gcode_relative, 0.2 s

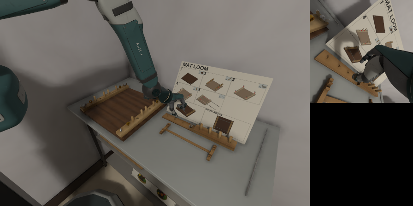R 658 -154 81, 18 -24 -95, 98 0 18, 28, tips 15 17 124, 15 76 125, 6 44 74. Base. Camera 194 -486 526, 55 61 -57, 73 -69 -4

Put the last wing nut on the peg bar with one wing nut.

G91 G1 X9.4 Y-33.8 Z-16.5 A-4.4 B5.6 C3.2 S28.3
